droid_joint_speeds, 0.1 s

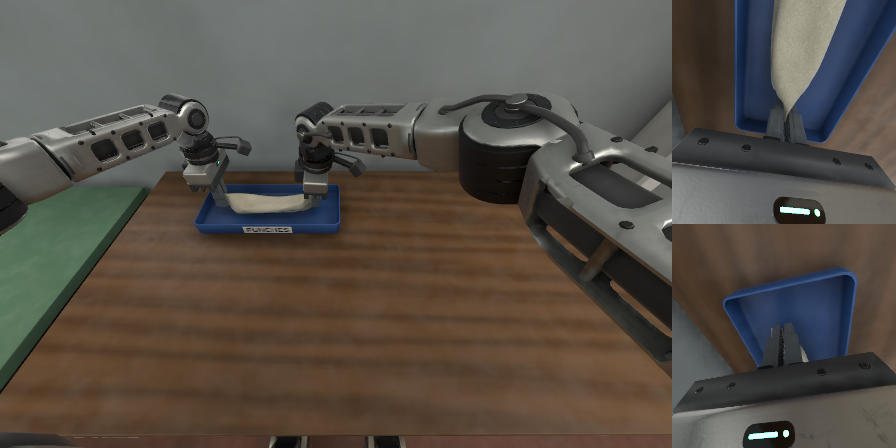R joints 88 -10 -111 44 -80 65 -39, 554 75 896, 14 9 -99, -99 -5 -15, 4. L joints 76 42 -83 68 81 -85 -61, 542 300 896, -1 0 -100, -100 -5 1, 4. Torso joints 438. Base. Head 3 49. Camera 118 4 1308, 66 3 -75, 5 -100 0

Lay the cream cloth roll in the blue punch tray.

[-0.11, -0.09, -0.03, -0.22, -0.03, -0.07, -0.10, 0.67, -0.10, -0.01, 0.04, -0.11, 0.01, 0.16, -0.11, 0.67, -0.001, 0.000, 0.000, 0.00, 0.00, 0.00]
